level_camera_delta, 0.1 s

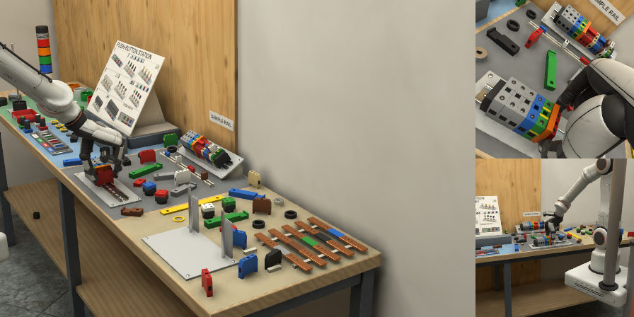R -398 711 1805, -1 100 1, 84 0 54, 26, tips 19 34 176, 21 98 177, 9 64 89, -14 61 80, -31 59 72. Base. Camera 1532, 0 34 94, 100 0 0

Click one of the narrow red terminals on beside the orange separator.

R498506498499500501485t506537489i506465489m500499501r500500500l501500500 B500500500
